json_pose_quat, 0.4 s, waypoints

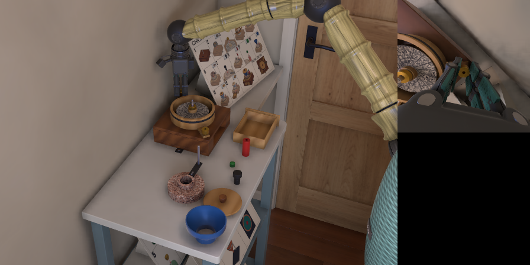R 829 -561 114, 0 -1 -100, 20 -98 1, 21. Camera 504 1055 1158, 13 -79 -60, -99 -16 0
{"arm": {"position": [0.829, -0.561, 0.114], "rotation": [0.003, 0.995, 0.098, 0.001], "gripper": 0.021}}

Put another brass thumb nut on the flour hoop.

{"arm": {"position": [0.829, -0.560, 0.105], "rotation": [0.002, 0.982, 0.186, 0.001], "gripper": 0.000}}
